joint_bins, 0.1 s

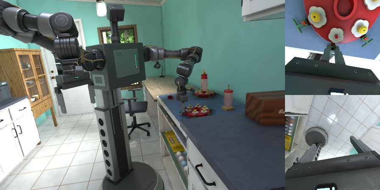R joints -3 119 8 135 -71 23 142, 316 -471 310, 0 0 -100, 0 -100 0, 110. L joints 86 35 -113 125 -70 -18 40, 387 236 57, 0 0 -100, 68 -73 0, 15. Torso joints 775. Base. Camera 893 -768 481, -63 73 -25, 77 63 -10

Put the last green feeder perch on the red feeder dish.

128 128 128 128 128 128 128 255 127 128 128 127 129 127 127 19 128 128 128 128
